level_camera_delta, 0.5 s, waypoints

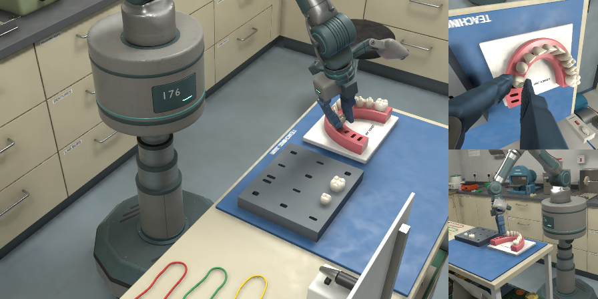R 297 800 1162, 26 96 13, 85 -30 43, 20. Base. Camera 1767, 0 61 79, 100 0 0

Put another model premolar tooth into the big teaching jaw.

R500514500500500500493
